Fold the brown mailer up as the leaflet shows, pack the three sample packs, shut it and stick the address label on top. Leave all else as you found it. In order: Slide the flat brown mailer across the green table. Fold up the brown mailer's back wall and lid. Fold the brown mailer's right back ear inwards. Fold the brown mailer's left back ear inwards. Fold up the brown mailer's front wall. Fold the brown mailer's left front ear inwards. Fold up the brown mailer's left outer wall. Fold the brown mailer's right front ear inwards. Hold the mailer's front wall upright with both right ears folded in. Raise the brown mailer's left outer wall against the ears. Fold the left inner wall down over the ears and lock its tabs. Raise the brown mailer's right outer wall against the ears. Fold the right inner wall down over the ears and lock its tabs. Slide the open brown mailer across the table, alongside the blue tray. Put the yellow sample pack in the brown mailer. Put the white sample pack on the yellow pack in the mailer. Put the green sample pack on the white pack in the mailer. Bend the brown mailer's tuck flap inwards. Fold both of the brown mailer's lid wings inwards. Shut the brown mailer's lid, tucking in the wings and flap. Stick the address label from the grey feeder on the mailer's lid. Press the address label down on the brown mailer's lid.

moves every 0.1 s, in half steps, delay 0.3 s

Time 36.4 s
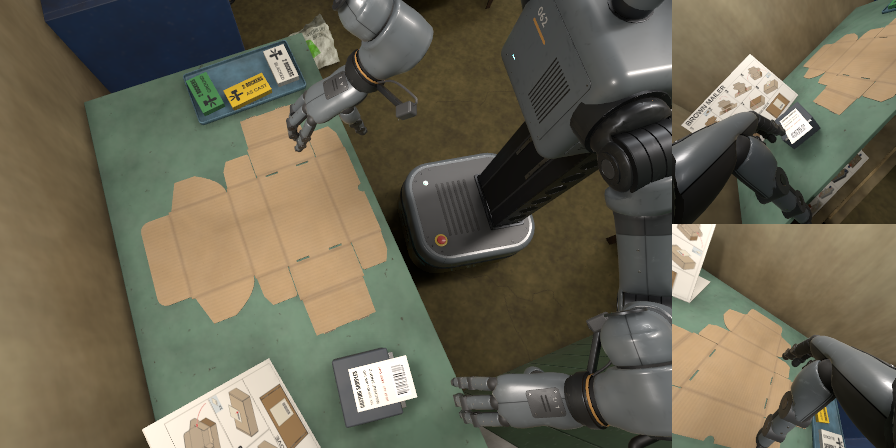C573 R494655340500600500402500481096t517487622i529606624m506607625r482607621e521617435 L561666234501600500598499519096t517513622i529394623m506393625r482393621e640682265

hold
E510500
E535499
E568497
E596496
E607496
E598496
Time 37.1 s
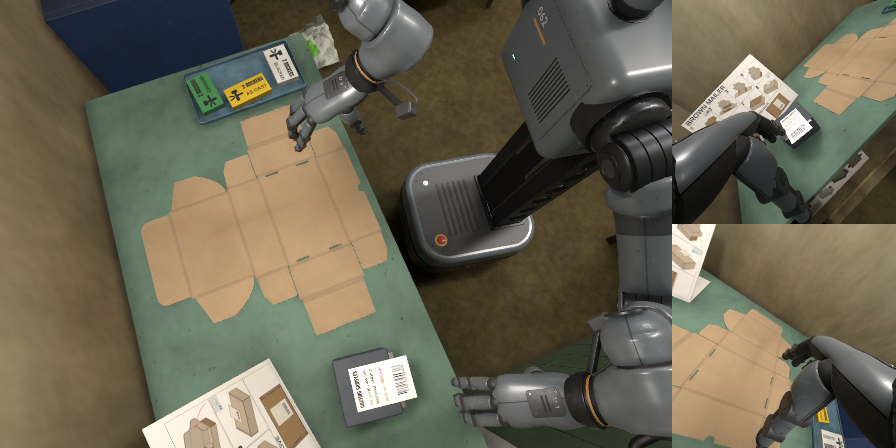C573 R494655340500600500402500481096t517487622i529606624m506607625r482607621e521617435 L561666234501600500598499519096t517513622i529394623m506393625r482393621e640682265

E571497
hold
hold
hold
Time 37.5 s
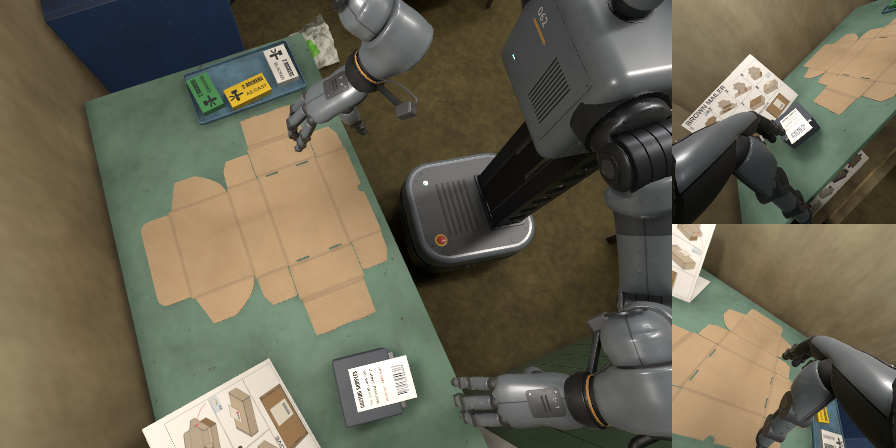C573 R494655340500600500402500481096t517487622i529606624m506607625r482607621e521617435 L561666234501600500598499519096t517513622i529394623m506393625r482393621e640682265

hold
hold
hold
hold
E491501
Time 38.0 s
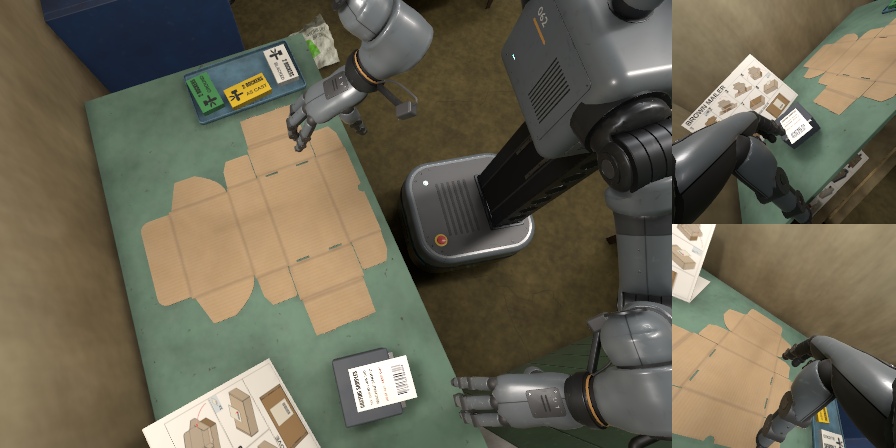C573 R494655340500600500402500481096t517487622i529606624m506607625r482607621e521617435 L561666234501600500598499519096t517513622i529394623m506393625r482393621e640682265

E469503
E438506
E405508
E377510
E358512
E352513
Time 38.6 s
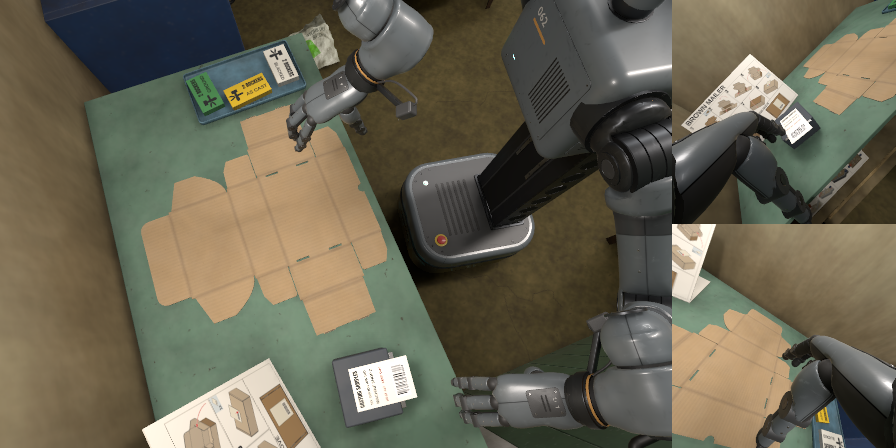C573 R494655340500600500402500481096t517487622i529606624m506607625r482607621e521617435 L561666234501600500598499519096t517513622i529394623m506393625r482393621e640682265

E358512
E376510
E404508
E439505
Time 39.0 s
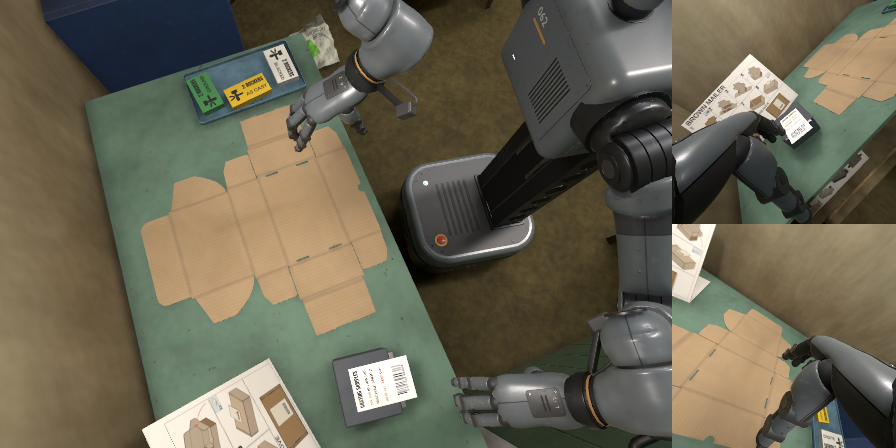C573 R494655340500600500402500481096t517487622i529606624m506607625r482607621e521617435 L561666234501600500598499519096t517513622i529394623m506393625r482393621e640682265

hold
hold
hold
hold
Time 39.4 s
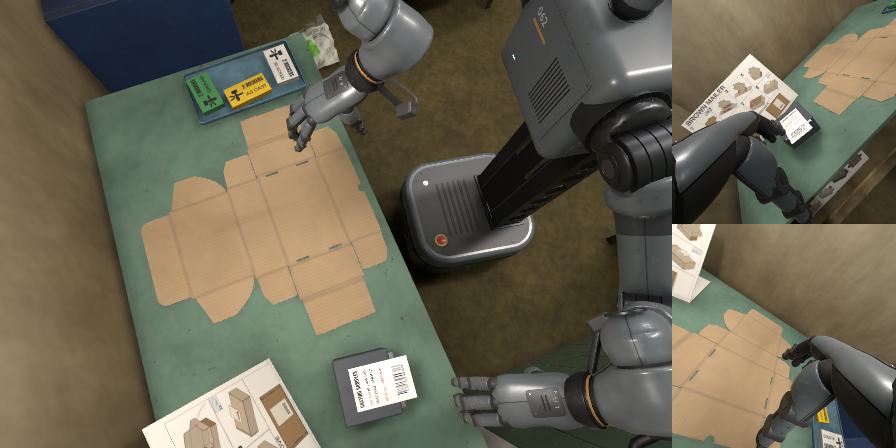C573 R494655340500600500402500481096t517487622i529606624m506607625r482607621e521617435 L561666234501600500598499519096t517513622i529394623m506393625r482393621e640682265

hold
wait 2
R500492500e500494500 L500492500e500494500
R500478500e500478500 L500478500e500478500
R500462500e500462500 L500462500e500464500
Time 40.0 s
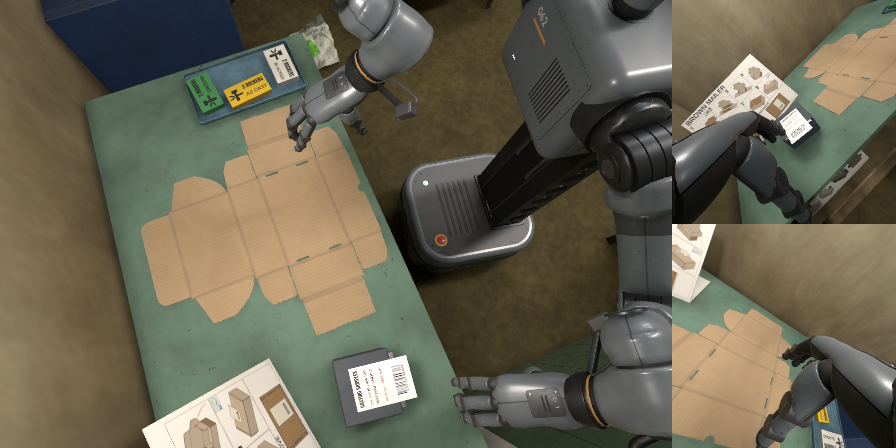C573 R494655340500600500402500481096t517487622i529606624m506607625r482607621e521617435 L561666234501600500598499519096t517513622i529394623m506393625r482393621e640682265

R502452502e500454500 L502450502e498454498
R502446502e500452500 L502446502e498452496
R500450500e500454500 L500452500e498454498
R500456500e500456500 L500456500e500456500
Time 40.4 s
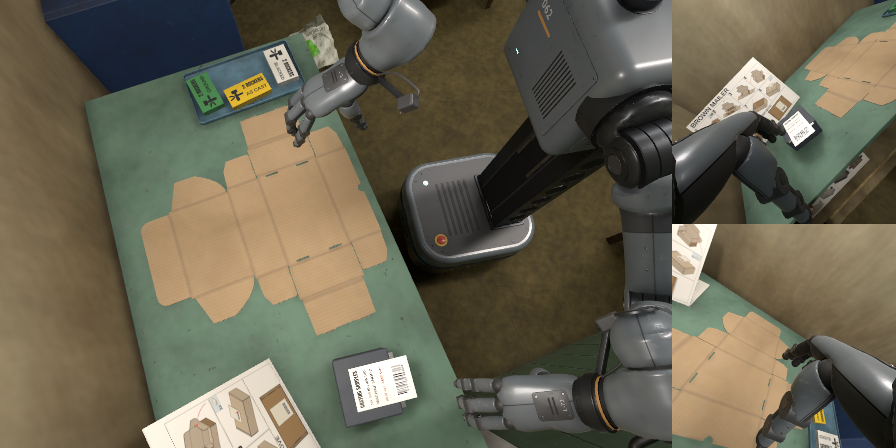C573 R494649340500600500402500481096t517487622i529606624m506607625r482607621e521613435 L561660234501600500598499519096t517513622i529394623m506393625r482393621e639677265

R500458500e500458500 L500458500e500456500
R500462500e500460500 L500460500e502460502
R500472500e498464500 L500472500e504466506
hold
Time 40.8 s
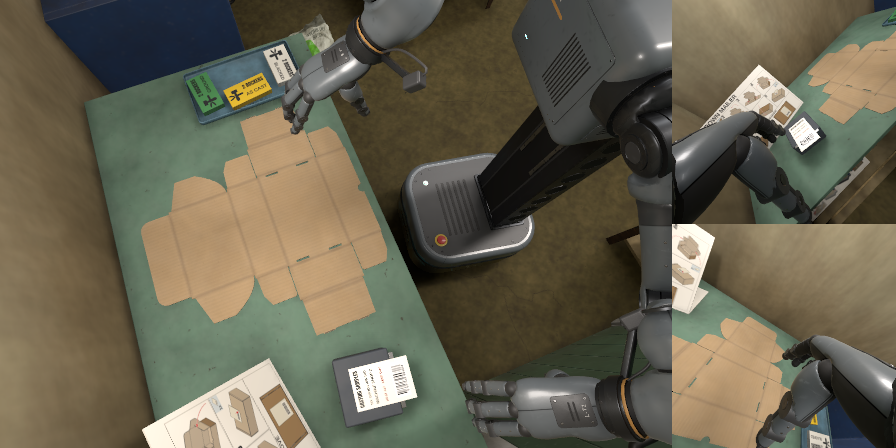C573 R495639340500600500402500481096t517487622i529606624m506607625r482607621e521603435 L561650234501600500598499519096t517513622i529394623m506393625r482393621e639667265

hold
hold
hold
hold
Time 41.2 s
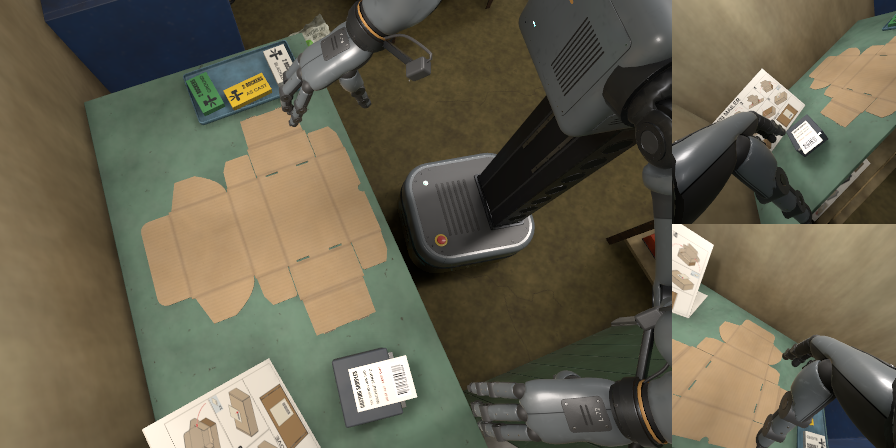C573 R495634340500600500402500481096t517487622i529606623m506607625r482607621e521596435 L561645234501600500598499519096t517513622i529394623m506393625r482393621e640660266

Rt501500500i500501500
Rt520512503i501507497m500504500r500501500
Rt550541496i502520489m500514497r499509497
Rt559571478i503528482m500527491r498516493
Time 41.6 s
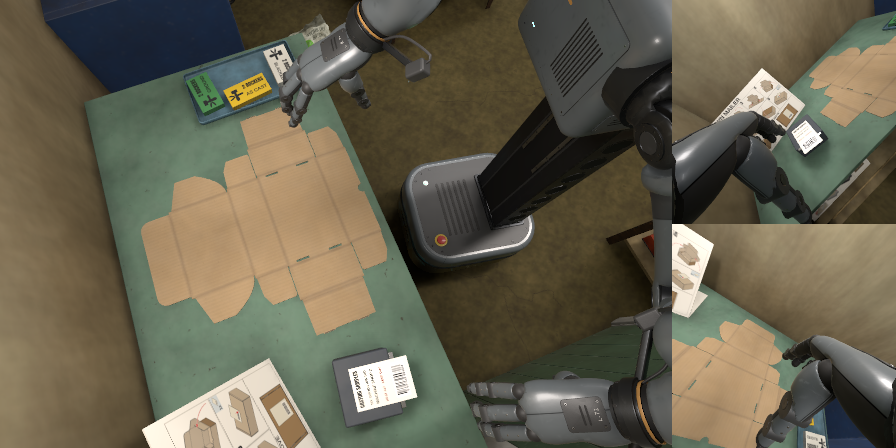C573 R495634340500600500402500481096t517487622i529606623m506607625r482607621e521596435 L561645234501600500598499519096t517513622i529394623m506393625r482393621e640661266

Rt534588458i504532474m500536482r497529483
Rt497577456i502520482
Rt480547472m500516488
Ri500503496m500508492r499508492
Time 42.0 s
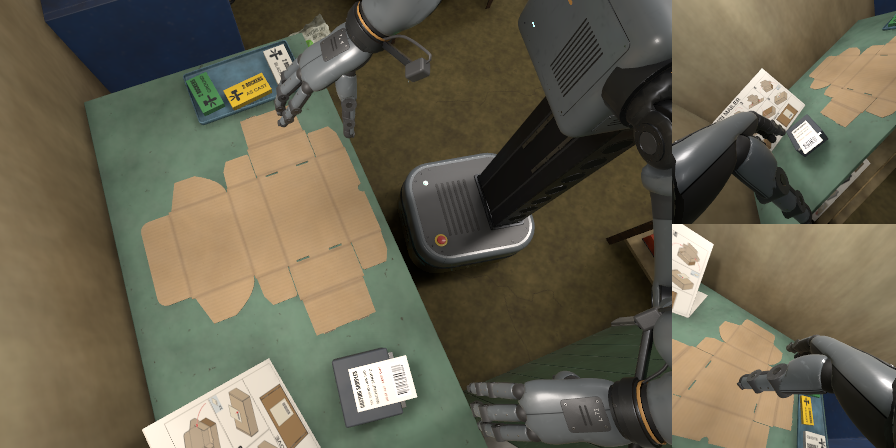C573 R494634340500600500402500481073t576538612i531627612m506628619r481619616e521596435 L561645234501600500598499519096t517513622i529394623m506393625r482393621e640661266

Rt493506497r499506493
Rt493504499i500501499r499505494 Lt501500500i500499500
Lt520488503i501493497m500496500r500499500
Lt550459496i502480489m500486497r499492497
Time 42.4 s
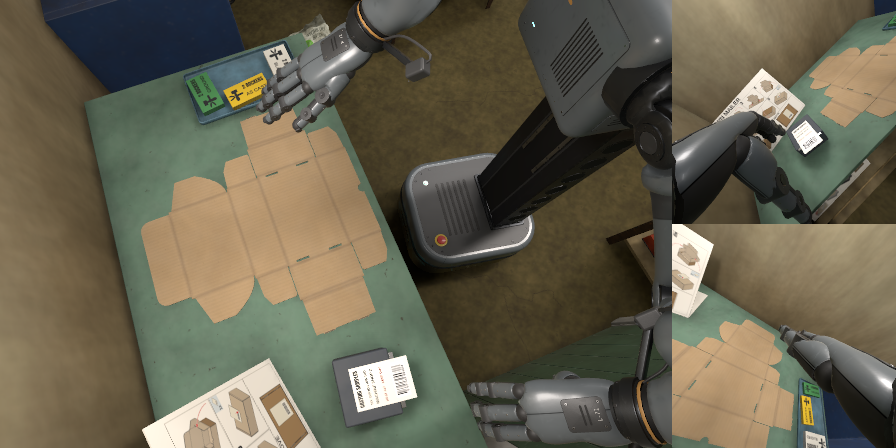C573 R494634340500600500402500481031t564600575i533642597m506652603r479641601e521596435 L561645234501600500598499519096t517513622i529394623m506393625r482393621e640661266

Lt559429478i503472482m500473491r498484493
Lt534412458i504468474m500464482r497471483
Lt497423456i502480482
Lt480453472m500484488
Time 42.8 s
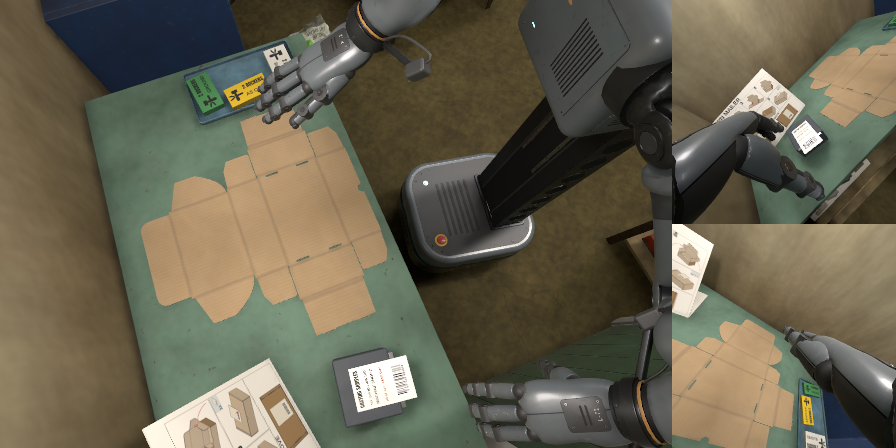C573 R494634340500600500402500481029t558603574i533643596m506653601r478644597e521596435 L561645234501600500598499519090t554490623i530383618m506384623r482388619e640661266

Lm500492493r499492492
Lt493494497i500499498m500495495r499493493
Lt493496499
R502502500498500498500 Li500499499m500498497
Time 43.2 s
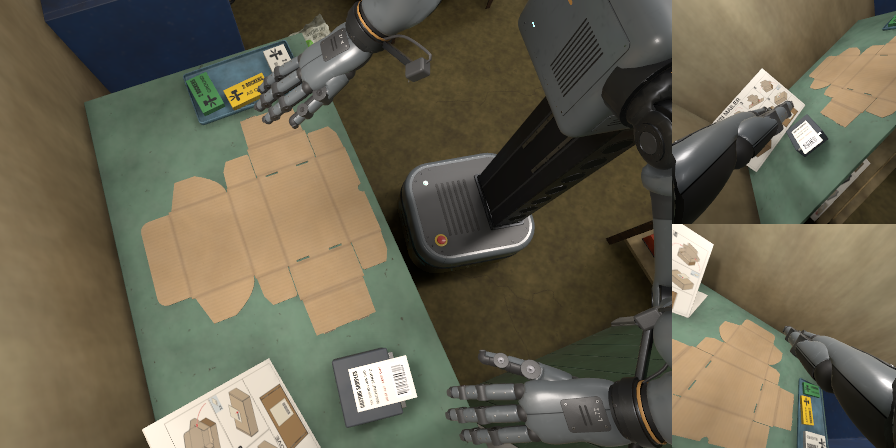C573 R494634340500600500402500481029t558603574i533643596m506653601r478644597e521596435 L561645234501600500598499519031t567402576i533358598m506350605r479362604e640661266

R506506496494500494500 Lm500498497r500500499
R514512493489500487500 Lm500498498r500499499
R523518487483500481500 Lr500500499
R527522484478500475500e497528516
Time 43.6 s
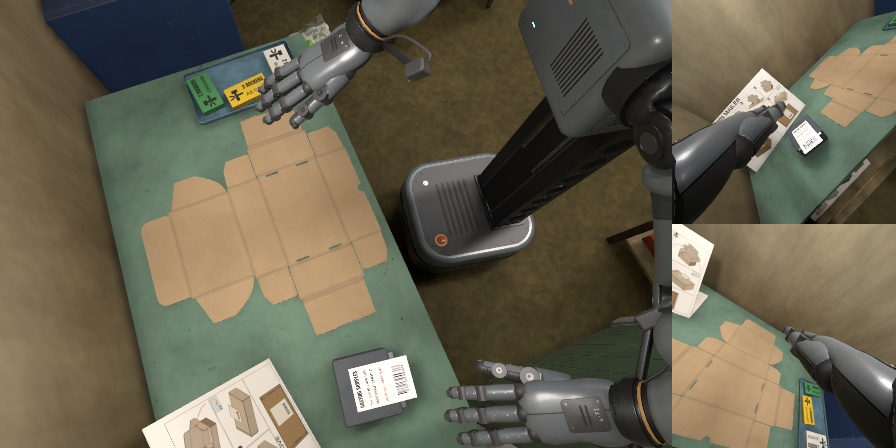C573 R495635340501600499402501481029t558603574i533643596m506653601r478644597e521596435 L561645234501600500598499519028t559397574i533357596m506348603r478356597e640661266

R535522482472500466500e499530522 Lm500498497
R541520478466504460500e499540524 Lm500499498
R546514477461506454500e500550530 Lm500500499
R546504475455510447500e502556530 Lm500501501
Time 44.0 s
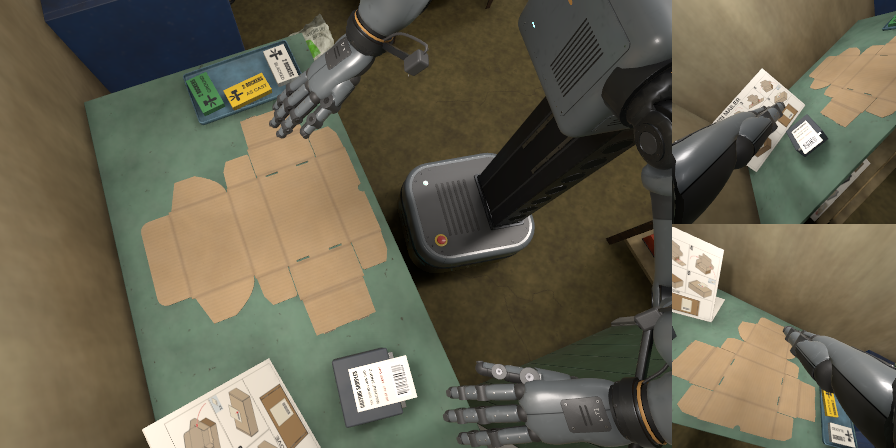C573 R501639337517598486403514480029t558603574i533643596m506653601r478644597e521601437 L561645234501600500598499519029t558397574i533357596m506347601r478356597e640661266

R544492477452514441500e506556534
R537478480448520433500e512564541
R523462485444526426500e517572545
R502448496441534420500e523570548
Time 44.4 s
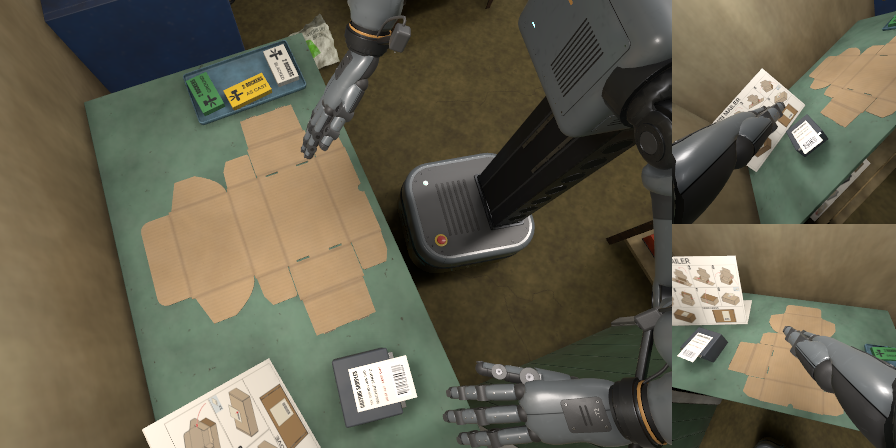C573 R511640330547577457412541477029t558603574i533643596m506653601r478644597e521611443 L561645234501600500598499519029t558397574i533357596m506346600r478356597e640661266

R477440509441540414500e531572552
R448436527441546410500e539574554
R419442547440550404500e547574555
R387458571440556398500e557574558
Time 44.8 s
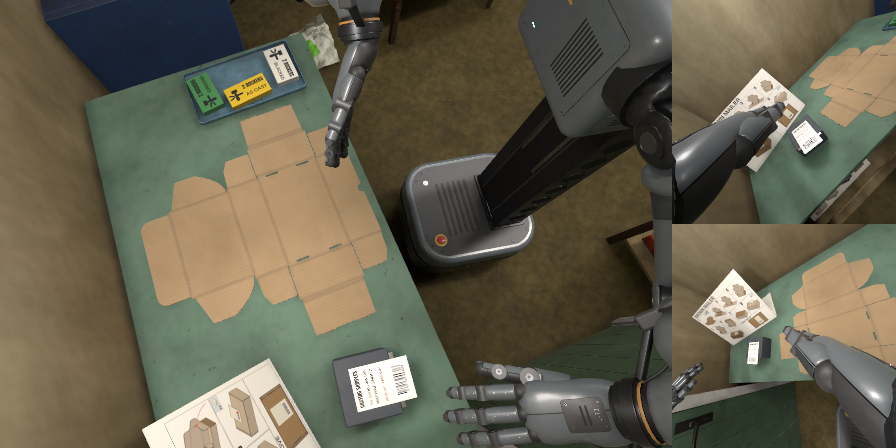C573 R515629327562520424439573469029t558603574i533643596m506653601r478644597e524625452 L561645234501600500598499519029t558397574i533357596m506347601r478356597e640661266

R362484598442562394500e565568558
R346518627445566390500e571560558
R338556654447570389500e577556555
R343592675447572387500e579550549
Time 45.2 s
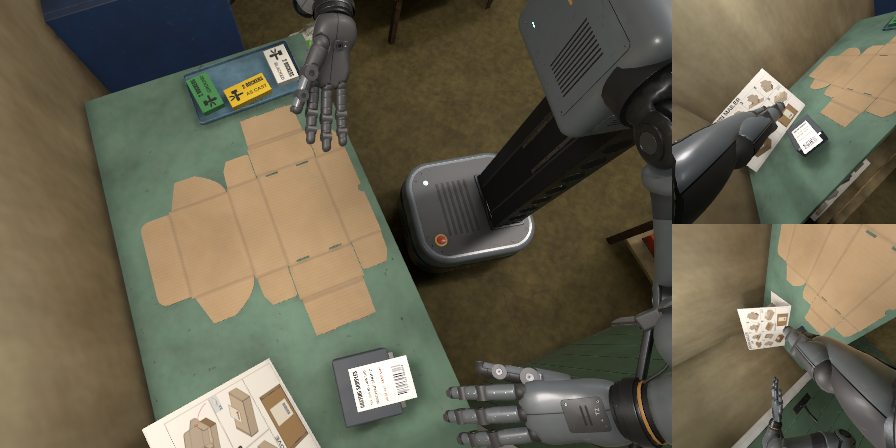C573 R494616338518453414482585450029t558603574i533643597m506653601r478644597e533639464 L561645234501600500598499519029t558397574i533357596m506347601r478356597e640661266

R358616686447574389500e574540541
R381626681448572393500
R406622665448570399500
R427610640448566407500e522526499
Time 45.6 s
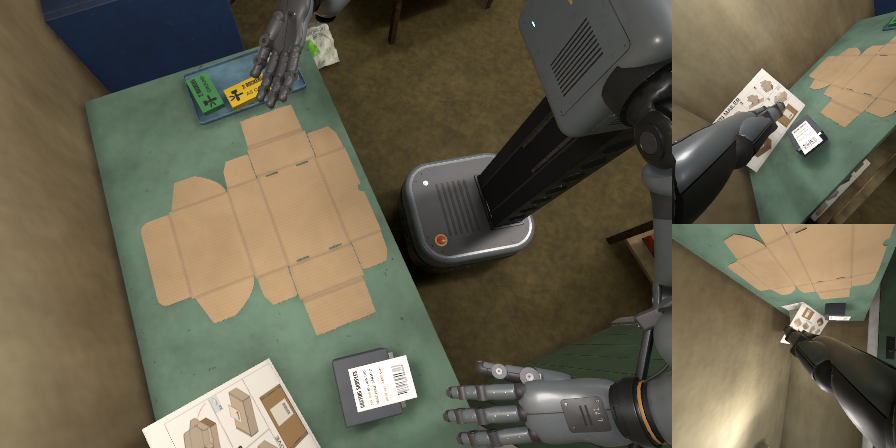C573 R458629373433446449512560421029t558603574i533643596m506653601r478644597e549650476 L561645234501600500598499519029t558397574i533357596m506347601r478356597e640661266

R449598607449558411500e507526486
R472588568451548413500e491520477
R490572531451538417500e480514471
R508560500455530419500e472510468 L500500500
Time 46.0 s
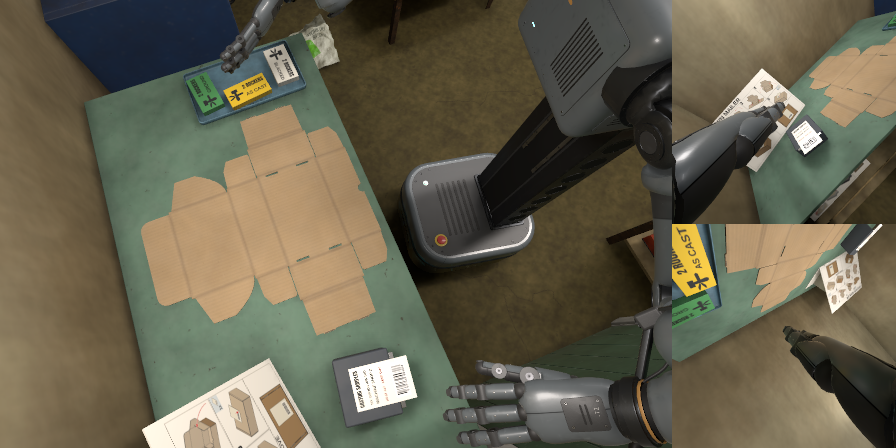C573 R437656407400502503498520402029t558603574i533643597m506653601r478644597e558655480 L561645234501600500598499519029t558397574i533357596m506347601r478356597e640661266

R525548478459520421500e470508466
R538534462462510426500e470506466
R547524455468500432500e470500470
R553514457476492438500e472496474
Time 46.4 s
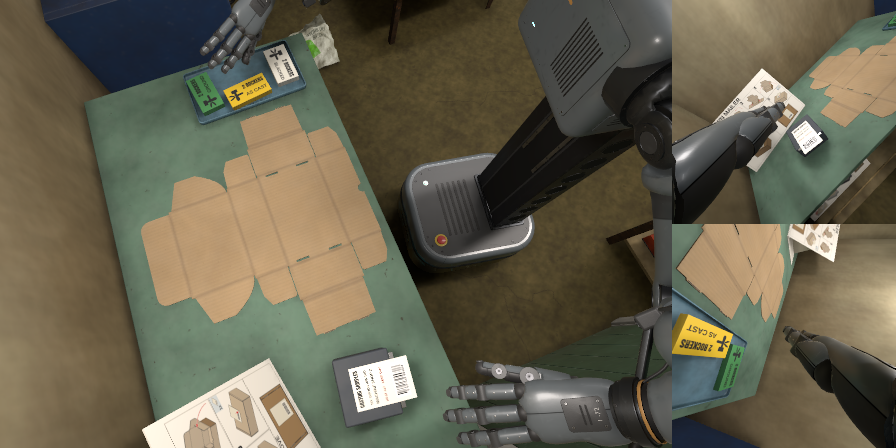C573 R437673413423562515477495403029t558603574i533643596m506653601r478644597e554658474 L561645234501600500598499519029t558397574i533357596m506347601r478356597e640661266

R554506469481488443500e475494478
R551500483485484451500e479490485
R544496497488480461500e483488491
R535496510492478469500
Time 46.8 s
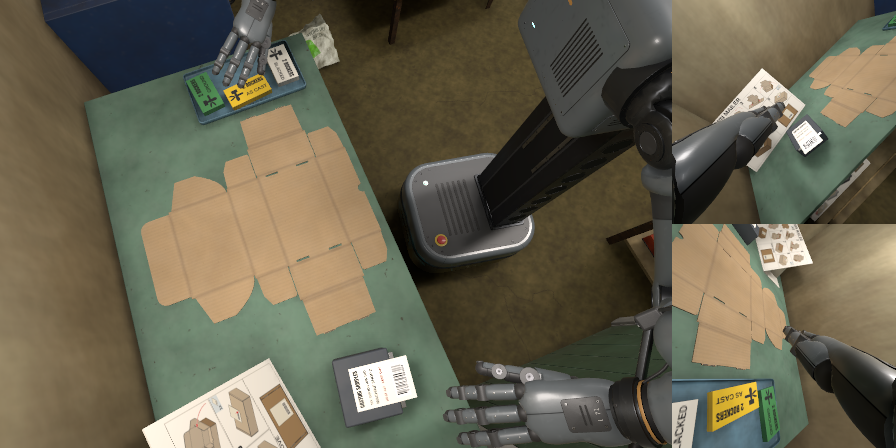C573 R449679404461592498473487405029t558603574i533643596m506653601r478644597e549659468 L561645234501600500598499519029t558397574i533357596m506347601r478356597e640661265

R527494522493478478500
R520494529493480484500
R514492529495482490500
R510494527495486492500
